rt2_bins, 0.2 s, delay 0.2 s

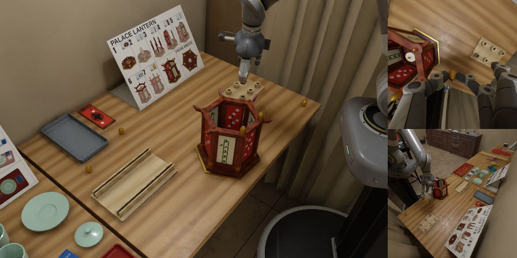R 458 -243 240, 1 -5 -100, -13 -99 5, 14, tips 0 -20 175, 30 96 176, 0 17 177, -30 96 176. Base. Camera 488 805 969, 10 -71 -69, -99 -15 2

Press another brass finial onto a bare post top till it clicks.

0 121 156 124 128 128 149 255 128 128 128 128 128 128 128 128 128 128 128 128 128 128 128
